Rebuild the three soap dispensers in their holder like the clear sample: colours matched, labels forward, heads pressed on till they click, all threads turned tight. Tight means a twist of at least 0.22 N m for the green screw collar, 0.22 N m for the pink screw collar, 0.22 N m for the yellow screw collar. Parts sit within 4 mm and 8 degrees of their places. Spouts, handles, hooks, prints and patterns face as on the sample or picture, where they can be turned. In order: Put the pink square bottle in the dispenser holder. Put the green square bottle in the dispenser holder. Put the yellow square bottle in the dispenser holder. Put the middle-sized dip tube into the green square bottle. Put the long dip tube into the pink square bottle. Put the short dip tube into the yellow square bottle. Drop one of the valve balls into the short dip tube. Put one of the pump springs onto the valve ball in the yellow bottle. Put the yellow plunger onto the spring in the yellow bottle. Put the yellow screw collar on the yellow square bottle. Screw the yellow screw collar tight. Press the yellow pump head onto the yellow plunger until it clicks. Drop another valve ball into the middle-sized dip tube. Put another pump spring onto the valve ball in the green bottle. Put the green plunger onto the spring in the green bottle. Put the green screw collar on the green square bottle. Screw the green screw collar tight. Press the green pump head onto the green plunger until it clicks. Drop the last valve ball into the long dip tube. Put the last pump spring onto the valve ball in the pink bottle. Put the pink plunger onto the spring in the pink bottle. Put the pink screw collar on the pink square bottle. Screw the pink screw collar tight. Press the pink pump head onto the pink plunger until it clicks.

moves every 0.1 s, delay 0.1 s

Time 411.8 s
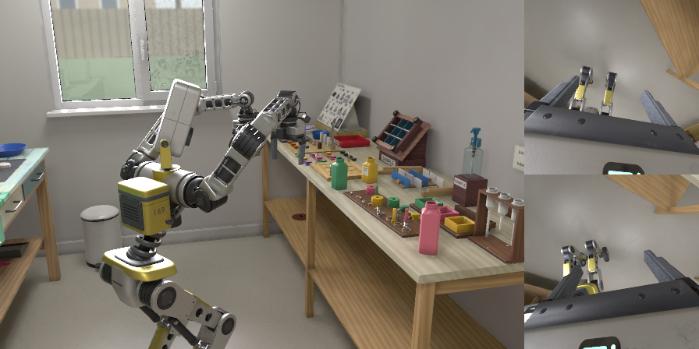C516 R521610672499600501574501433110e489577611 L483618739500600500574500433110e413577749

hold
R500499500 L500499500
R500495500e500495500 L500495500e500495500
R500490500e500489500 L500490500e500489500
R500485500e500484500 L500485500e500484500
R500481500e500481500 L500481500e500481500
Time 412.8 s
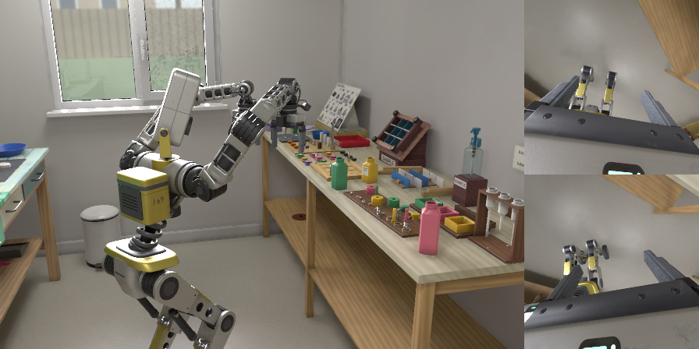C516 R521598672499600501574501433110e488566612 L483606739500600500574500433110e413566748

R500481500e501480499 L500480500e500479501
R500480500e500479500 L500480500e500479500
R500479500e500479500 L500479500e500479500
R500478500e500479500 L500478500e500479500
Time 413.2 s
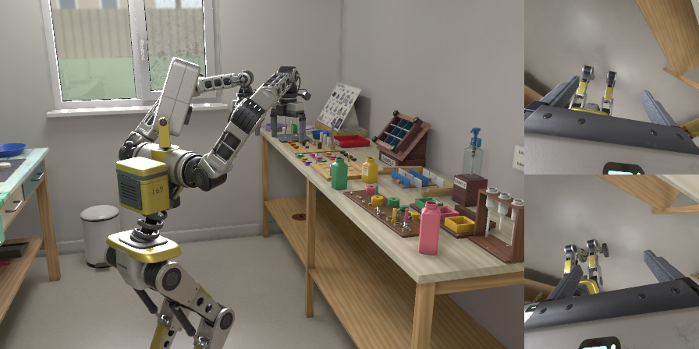C516 R521589672499600501574501433110e488557612 L483597739500600500574500433110e413557748

R500479500e500479500 L500480500e500479500
R500479500e500479500 L500480500e500479500
R500479500e500479500 L500478500e500479500
R500480500e500479500 L500479500e500479500
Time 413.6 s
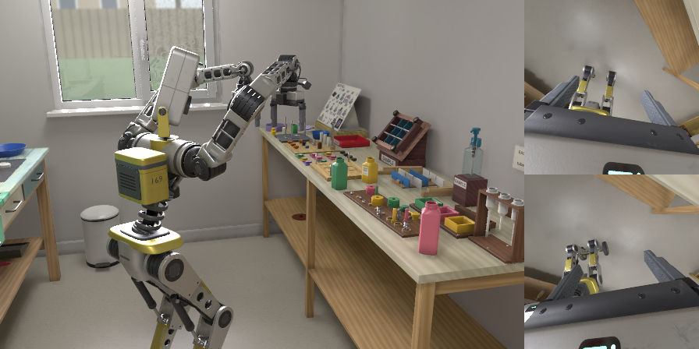C516 R521579672499600501574501433110e488548612 L483588739500600500574500433110e413547748

R500480500e500479500 L500480500e500479500
R500479500e500479500 L500480500e500479500
R500479500e500479500 L500479500e500479500
R500479500e500479500 L500478500e500479500
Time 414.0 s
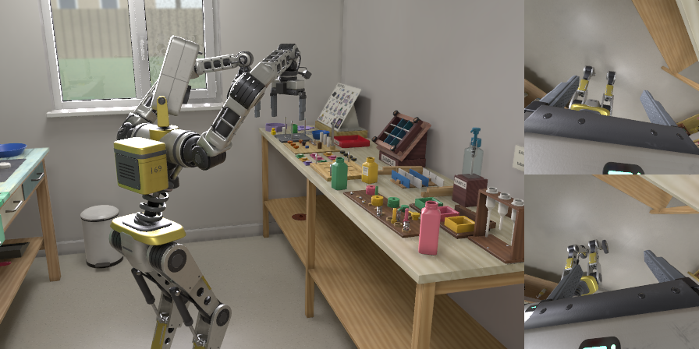C516 R521570672499600501574501433110e488539612 L483578739500600500574500433110e413538748

R500480500e500479500 L500480500e500479500
R500479500e500479500 L500480500e500480500
R500480500e500480500 L500480500e500480500
R500480500e500480500 L500480500e500480500
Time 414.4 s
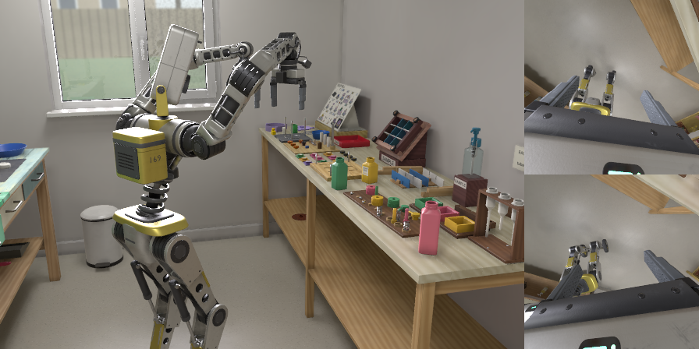C516 R521561672499600501574501433110e488529612 L483569739500600500574500433110e413529748

R500481500e501481499 L500481500e500480501
R500484500e501481498 L500483500e499480502
R500488500e501484498 L500488500e499482502
R500493500e501491499 L500494500e499489501
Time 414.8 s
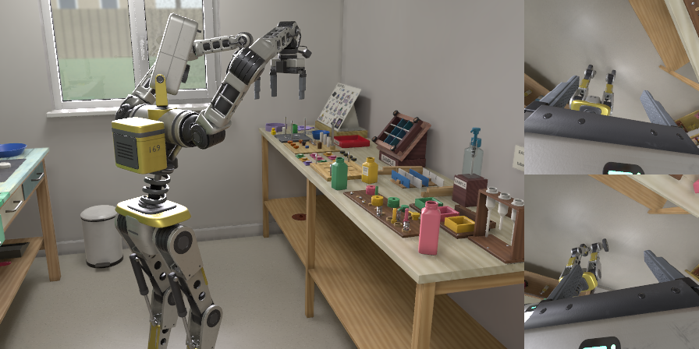C516 R520553672499600501574501433110e488521612 L483561738500600500574500433110e413520748

Re500497500
hold
hold
hold
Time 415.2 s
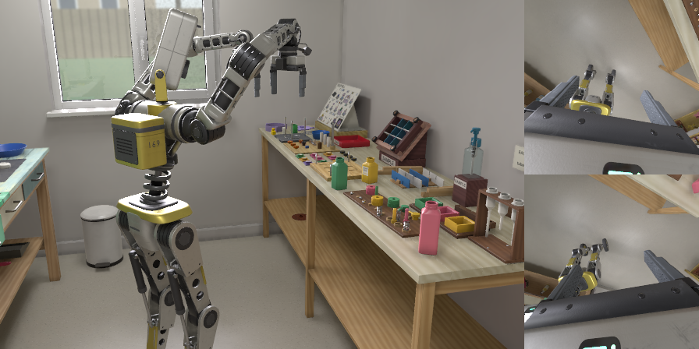C516 R521551672499600501574501433110e489519611 L483560739500600500574500433110e413518749

L500499500
B500500499
B502500494
B504500485
B506500475
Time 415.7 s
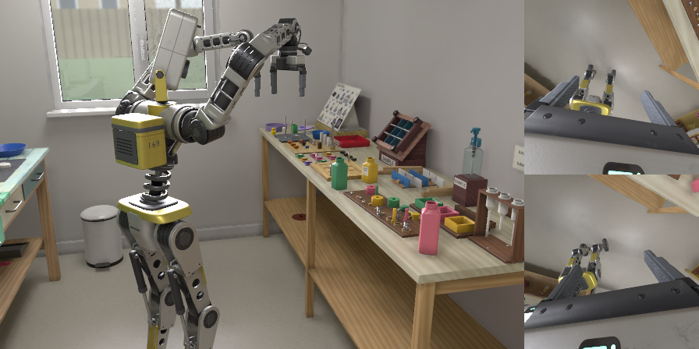C516 R521551671499600501573501432110e488519611 L484559738500600500573500432110e413518749

R501500499 B508500467
B510500459
L501500499 B512499451
B514499444
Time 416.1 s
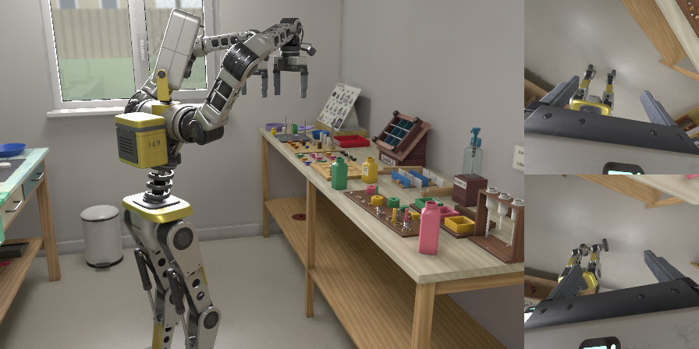C516 R522551661500600501565501424110e484519606 L493559732500600500566500424110e422518750

R500500499 B515499438
R500500499 B517499433
B518499428
B519499424
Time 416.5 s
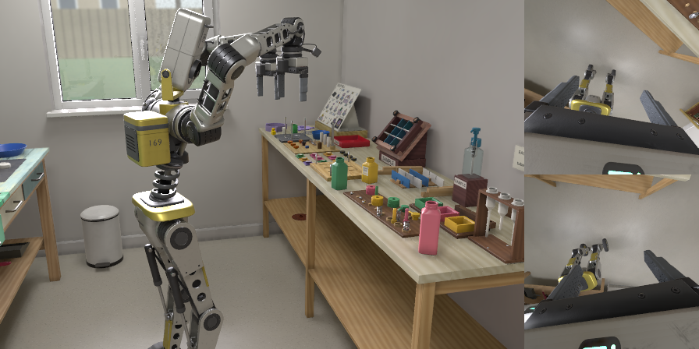C516 R522551643500600501550501413110e475519596 L507559718500600500550500413110e441518749

B519498421
B520498419
B520499418
B520499418
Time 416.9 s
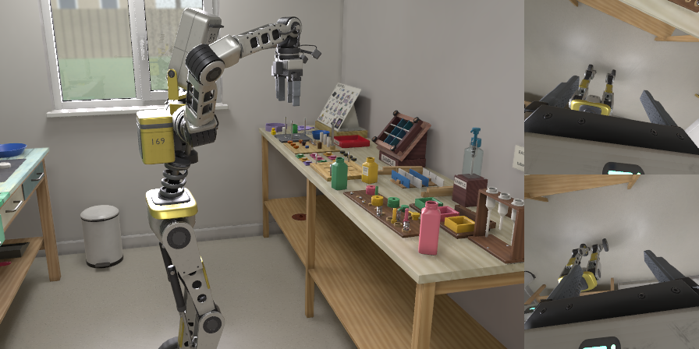C516 R518551621500600501527501404110e460519587 L521559697500600500528500404110e464518744

B520498419
B519498421
B518499424
B518499428
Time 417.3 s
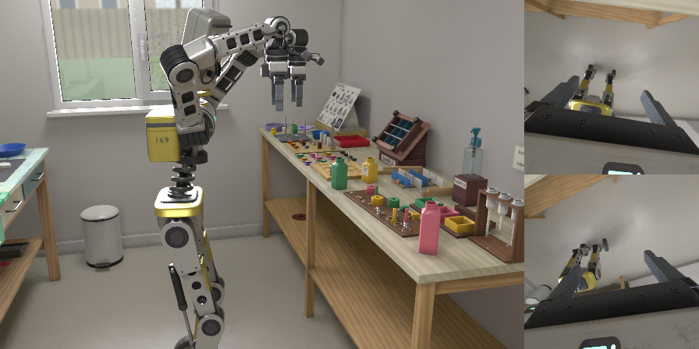C516 R508551601500600501503501400110e444519582 L529559674500600500504500400110e485518733

B517499433
B515499439
B513499445
B512499452
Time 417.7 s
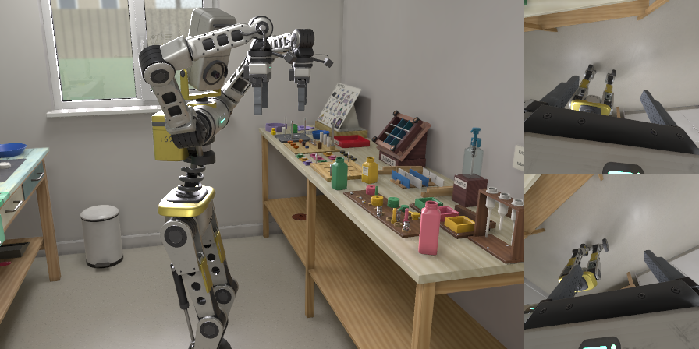C516 R496551587500600501484501401110e429519581 L532559654500600500484500401110e501518720

B510500460
R501500501 B508500468
B505500477
L500499501 B503500485
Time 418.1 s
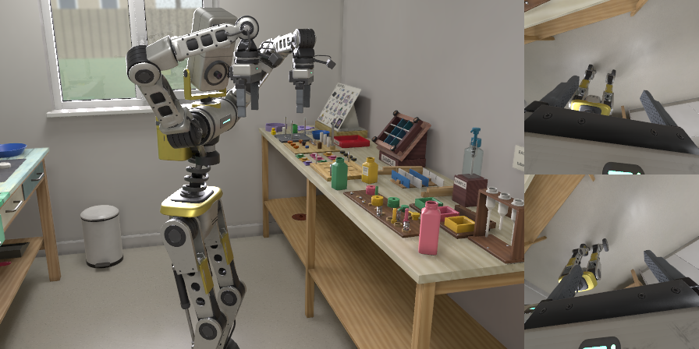C516 R488551580500600501472501404110e420519581 L532559643500600500473500404110e509518711

R500500500 B502500494
B508500499
L501500501 B520500501
B534500500
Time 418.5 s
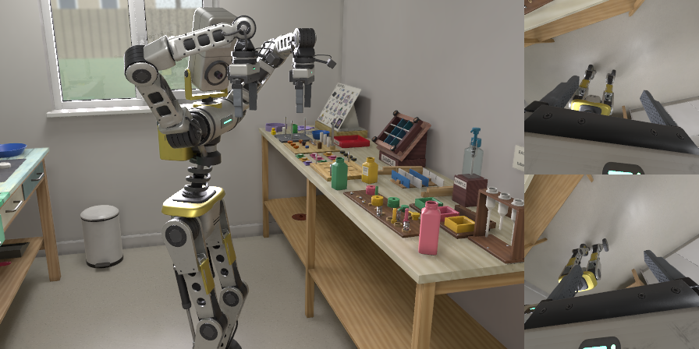C516 R488551578501600501471501404110e420519582 L533559641500600500471500404110e511518709

R504501499 L504502499 B546500500
B555500500
B560500500
B561500500
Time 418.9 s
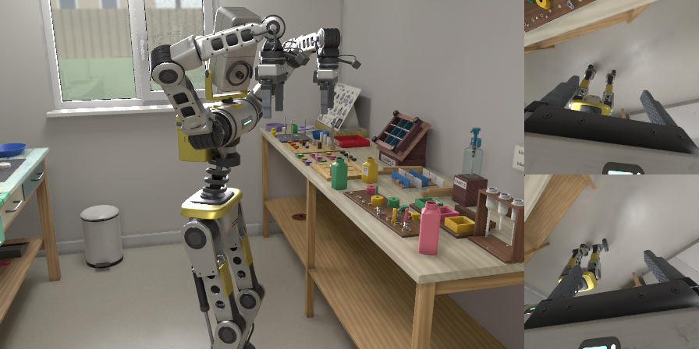C516 R509551572500600501471501404110e437519576 L553559635500600500471500404110e529518704

B557500500
B550500500
B541500499
B529500499
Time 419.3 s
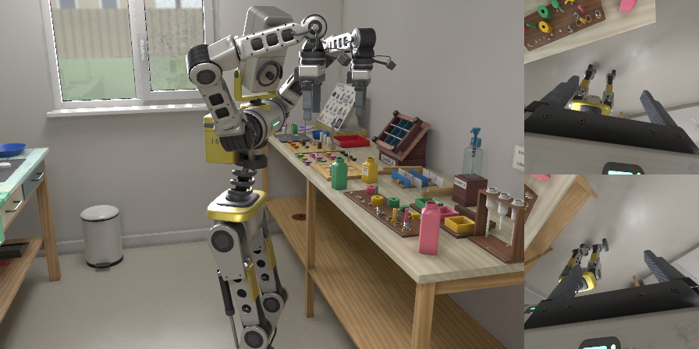C516 R532551565500600501471501404110e461519569 L576560628500600500471500404110e553518696

B514500500
B505500494
B504500479
B508500462
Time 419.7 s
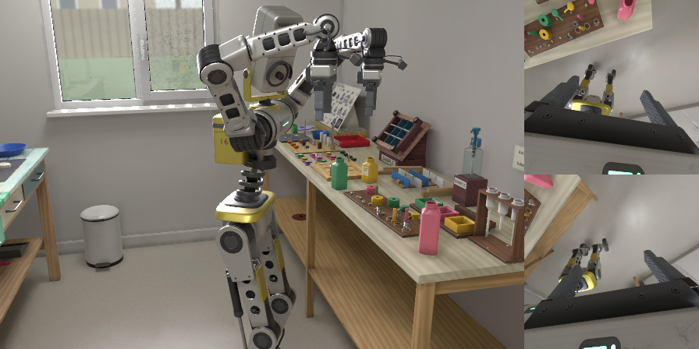C516 R536551563500600501469501405110e469519567 L581559625500600500470500405110e561518693

R501501498 L501501498 B512499453
B512499456
B508500470
hold
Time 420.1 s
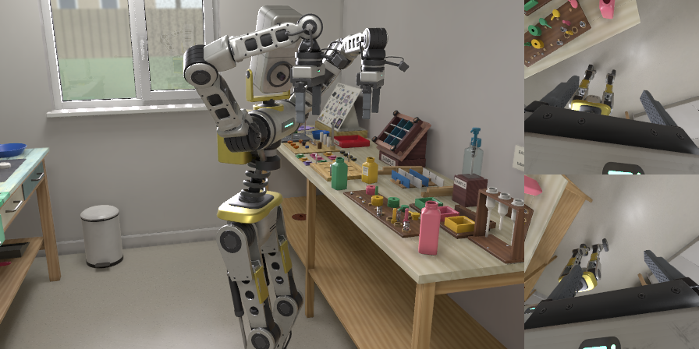C516 R526551556500600501457501410110e459519569 L579560612500600500458500409110e567518683

R500499502
L501500501
hold
hold
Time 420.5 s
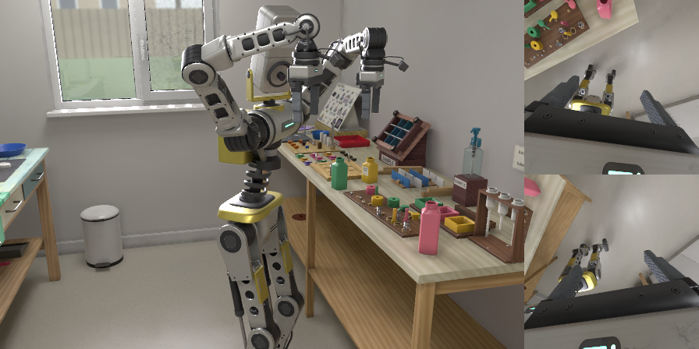C516 R526551556501600501457501410110e458519569 L579559611500600500457500410110e568518681

hold
L505507500500494501460
L512515500500486501460
L520525499501477502460
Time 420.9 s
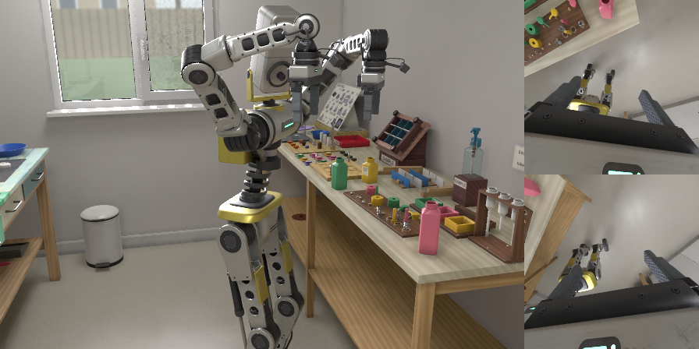C516 R525551556501600501457501410110e458519569 L580561611499600500463500407089e569518681

L526532498501471503479
L528536498500468503500
L528536498500467503500e512512498
L528536498499467503500
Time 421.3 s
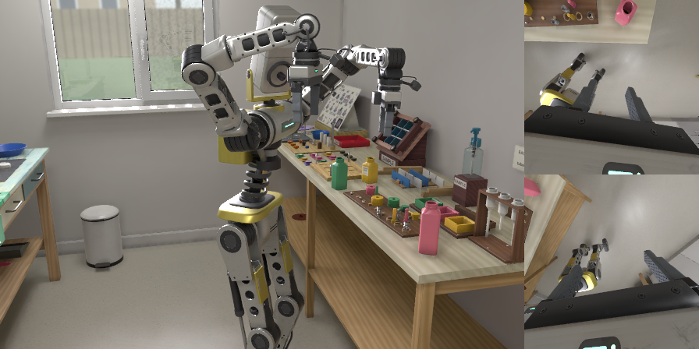C516 R526551556500600501457501410110e458519569 L591575611495600500506500400053e574523680

L528536497499467503500e518519499
L529536498499467503500e520522500
L529536498498467503500e520523502
L529535497497467502500e520524503
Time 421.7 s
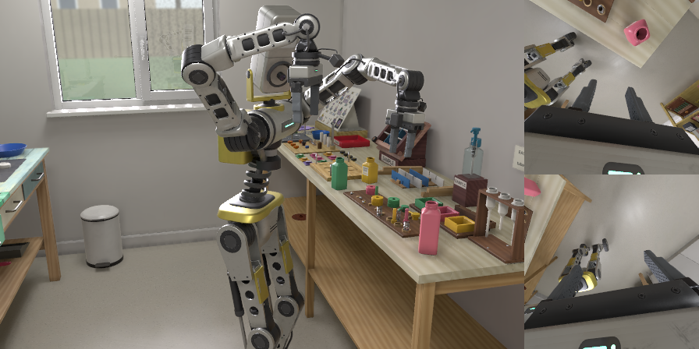C516 R526551556501600501457501410110e458519569 L603591610491599495553500415053e581531680

L529536497497466502500e519525503
L530536497497466502500e517525502
L530536497497467502500e514525501
L529535497497467501500e513525500
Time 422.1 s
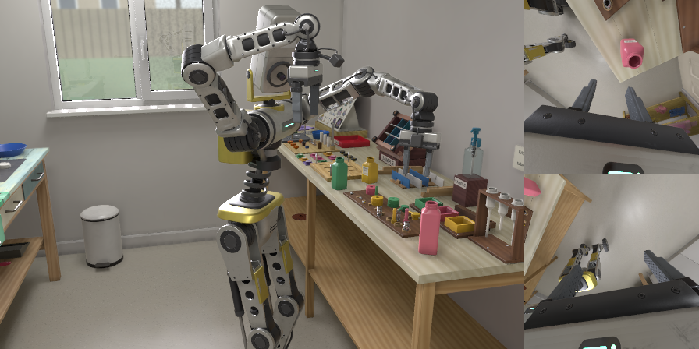C516 R526551556500600501457501410110e458519569 L616607608492599487587500451053e589542681

L528534497497469500500e511525500
L523527498497475500500
L517519499498482500500
L509509500499490500500
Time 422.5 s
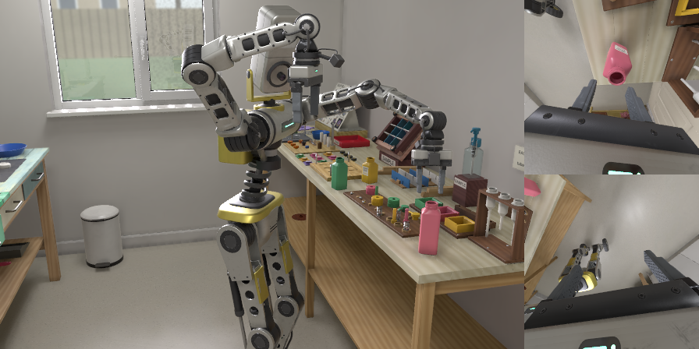C516 R526551556500600501457501410110e458519569 L627620607498598481600500491053e594552680

hold
L500499500
hold
hold
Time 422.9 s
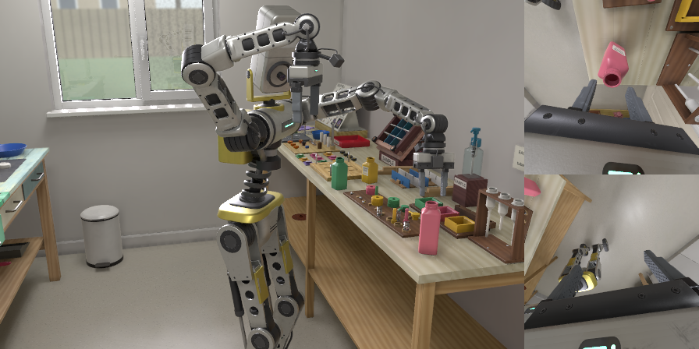C516 R525551556500600501457501410110e458519569 L628621607499598480600500496053e594554680

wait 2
L500506499
L500513499
L500518500
L500518500
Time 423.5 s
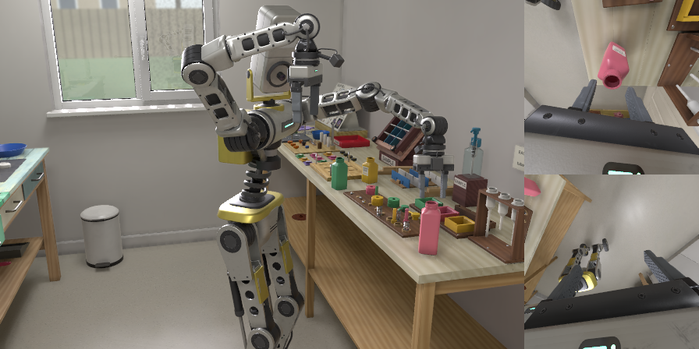C516 R525551556500600501457501410110e458519569 L628624607499598480600500496053e594555680

L499515500
L500509500
L500505500
hold
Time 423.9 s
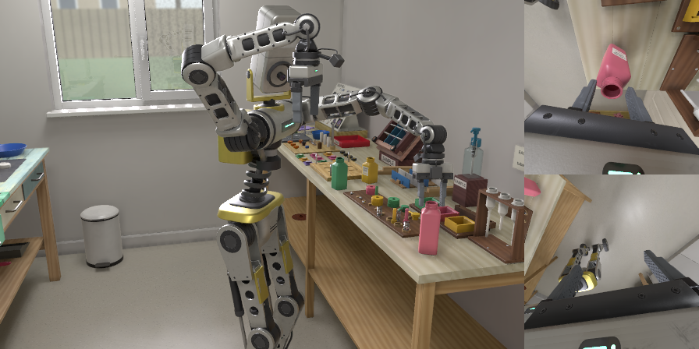C516 R526551556500600501457501410110e458519569 L628630607499598480600500496053e595558679

hold
hold
L500499500500500499480
hold
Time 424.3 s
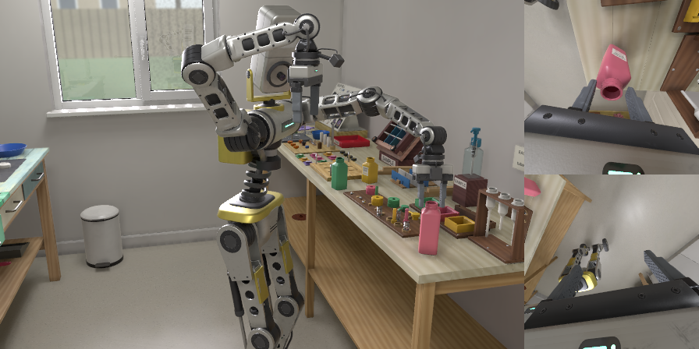C516 R525551556500600501457501410110e458519569 L628631607499598480600500496047e595558679

hold
L500500500500500500497
L500500500500500500496
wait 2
L500489500
L500478500
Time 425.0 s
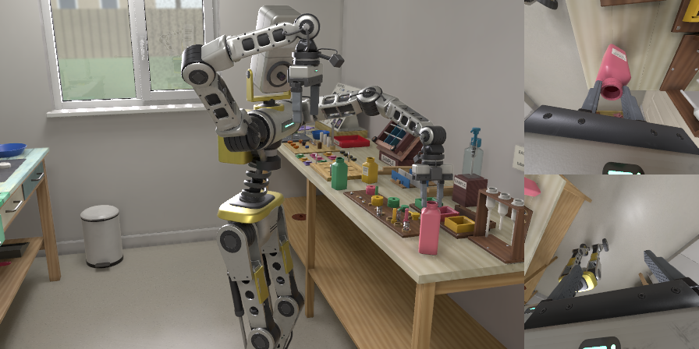C516 R526551556500600501457501410110e458519569 L628630607500598480600500496035e595558679

L500467501500498500500
L502462503500495500500
L508467514500485501500
L515478526500474501500e505484524
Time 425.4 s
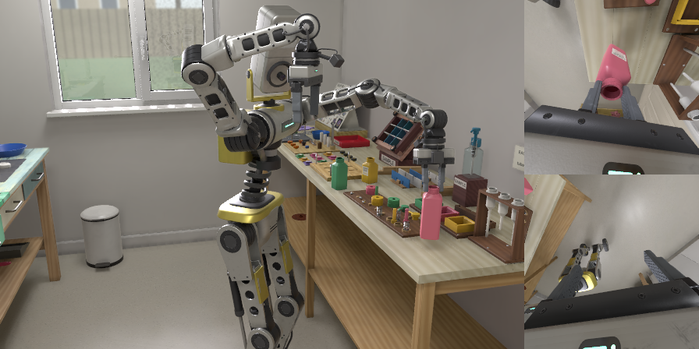C516 R525551556500600501457501410110e458519569 L629616608501598480600499502035e594552681

L521488535500467500500e508487531
L524494539500464500500e508491532
L524498541500463500500e508496532
L523501541501464500500e506499529
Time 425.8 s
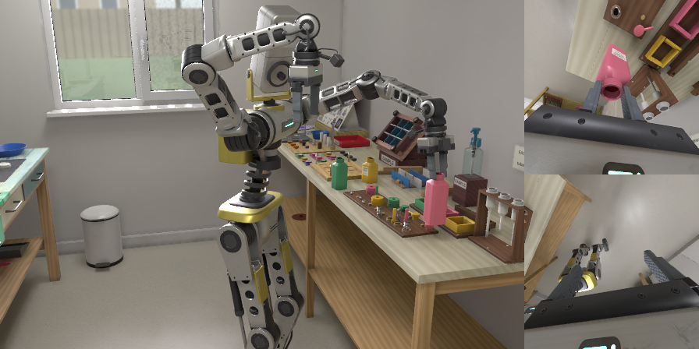C516 R526551556500600501457501410110e458518569 L638612624510598483587500550035e597546693

L523501541500464500500e506501526
L523503541500463500500e505502524
L523504542500463500500e505505522
L523505542500463500500e505508520
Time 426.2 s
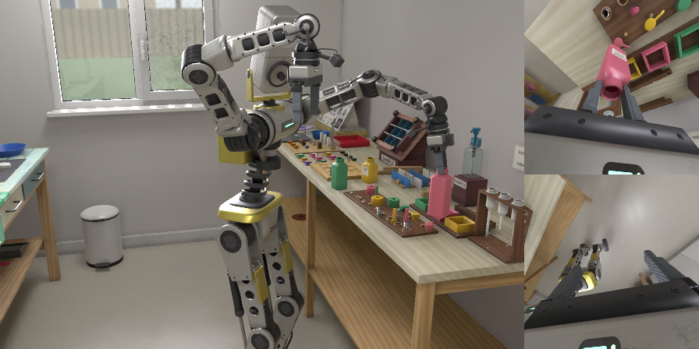C516 R526551556500600501457501410110e458519569 L648612641518598490548500588035e599546705

L523505542500463500500e504509518
L522505541500463500500e503507514
L522505541500464500500e504510512
L521506540500465500500e504511510
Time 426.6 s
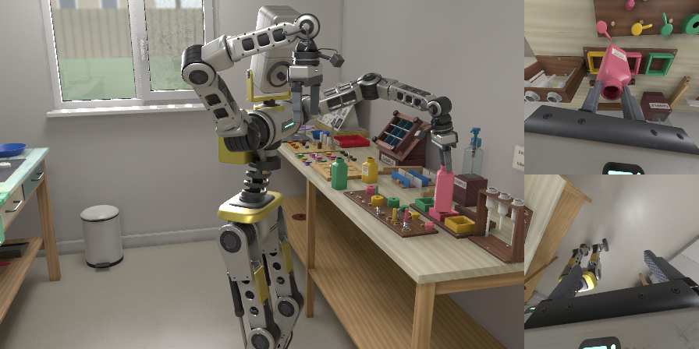C516 R526551556501600501457501410110e458519569 L658615660520598501495500600035e601549713

L517505534500470500500
L512504525501478500500
L507502513501488500500
hold
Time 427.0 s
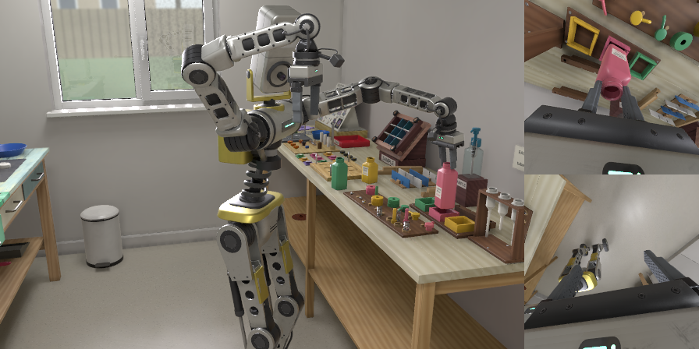C516 R526551556500600501457501410110e458519569 L665617673518598509456499590035e602553716

hold
hold
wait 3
L499506499499500500500
L499513497
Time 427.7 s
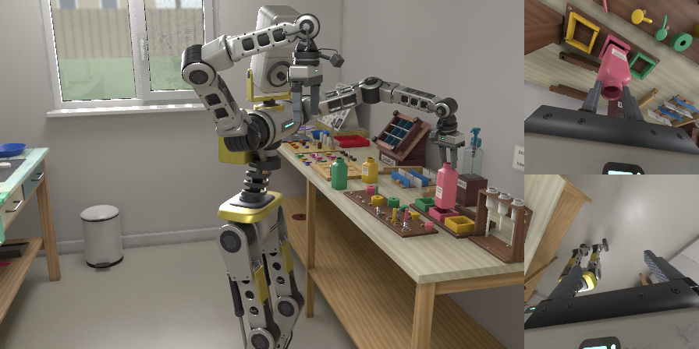C516 R526551556500600501457501410110e458519569 L665617673518598509456499590035e602553715

L499517498
L500517499
L500516500e503512502
L500514500e503512502
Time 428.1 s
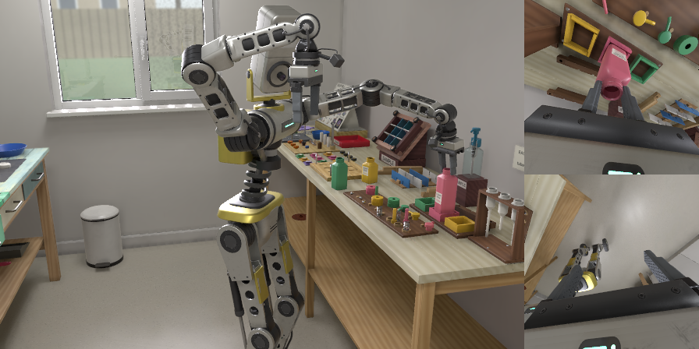C516 R525551556500600501457501410110e458519569 L665624672518598509455500590035e603556715

L500508500
hold
hold
hold
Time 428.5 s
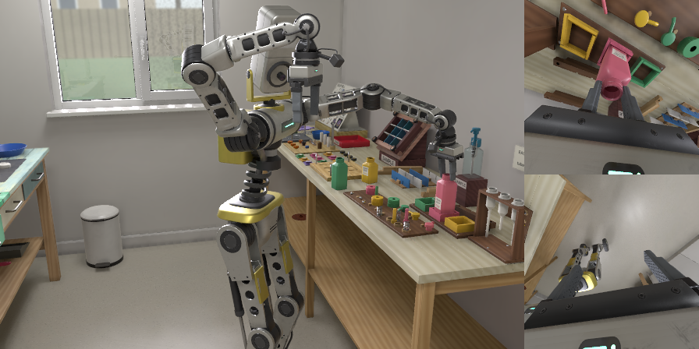C516 R525551556501600501457501410110e458519569 L665628672518598509455500589035e604559716

L500500500500500500517
hold
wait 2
L500499500
L500491500
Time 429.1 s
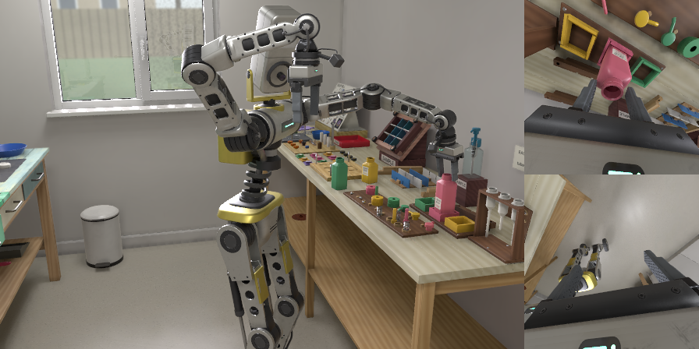C516 R525551556500600501457501410110e458519569 L665628672518598509455500590052e604559716

L498483502
L491480511
L482483522499499501500
L474489532499498502500
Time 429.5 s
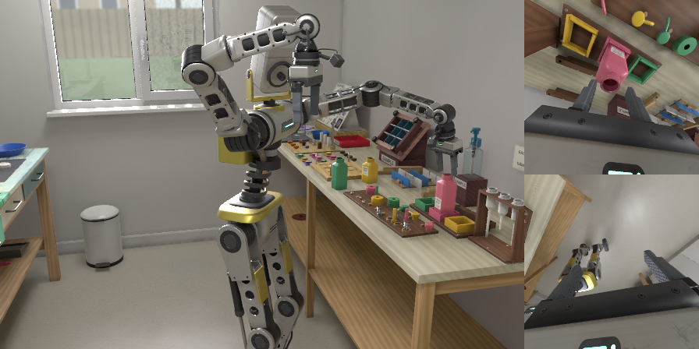C516 R526551556500600501457501410110e458519569 L663622674518598509456500590052e603556719

L468495538499498503500
L466499540499499503500
L466500541499499503500e480508553
L466501542499499502500
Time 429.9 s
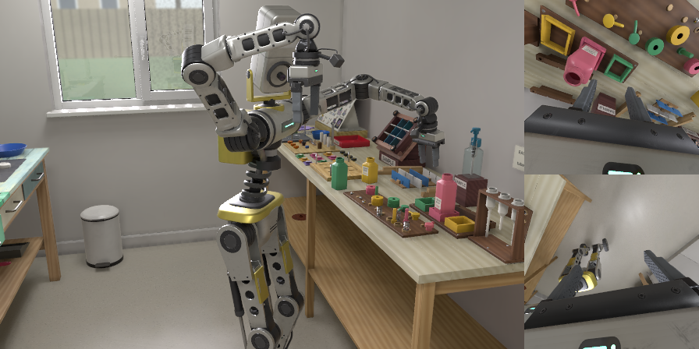C516 R526551556500600501457501410110e458519569 L651619689515599507453500588052e597552740

L466502542499498502500
L465503541499499503500
L465504541499499503500
L466505541499498503500
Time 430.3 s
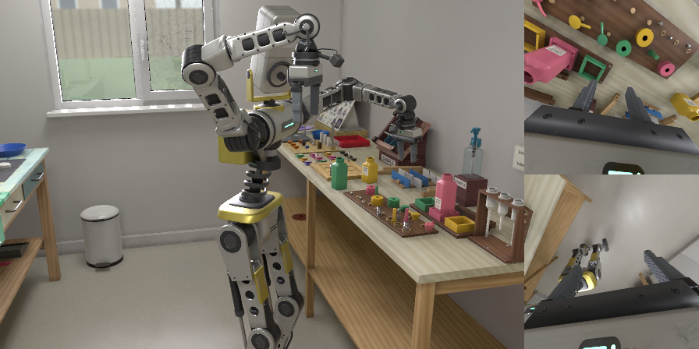C516 R525551556500600501457501410110e458519569 L636619707512599505452501588052e586559761

L466505542
L466505542500499503500
L466505541499499503500
L466505541499499503500
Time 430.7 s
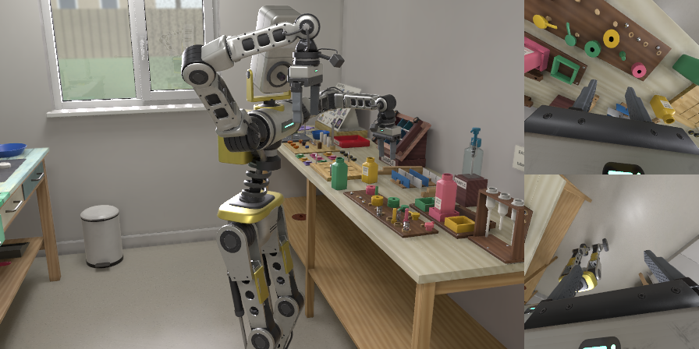C516 R525551556500600501457501410110e458519569 L621621725509600504450501587052e569572777

L466505542499498503500
L466506542e450525512
L466507541500499503500e449513510
L465507542500499503500e448501507
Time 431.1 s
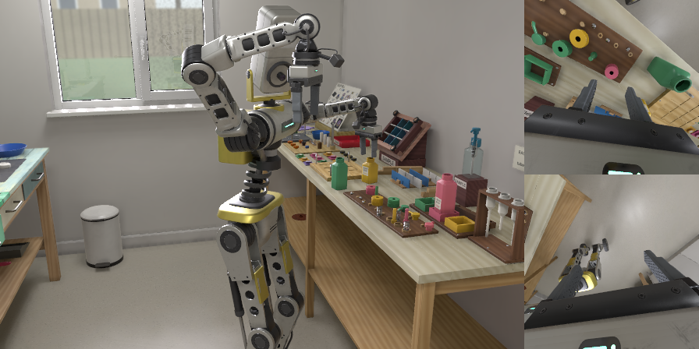C516 R526551556500600501457501410110e458519569 L606624742506600502448501586052e548586785

L466506541499499503500e446494505
L466506541499498502500e446486501
L468506539499498502500e451481498
L475504531e464487496
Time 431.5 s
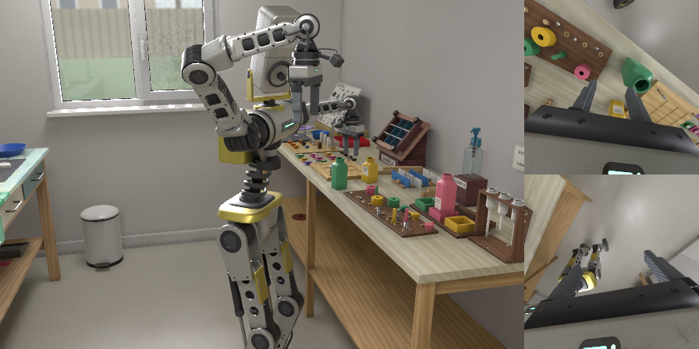C516 R525551556500600501457501410110e458518569 L591626760502600500447501585052e524585787

L483503521500500501500
L491502511500500501500
hold
hold
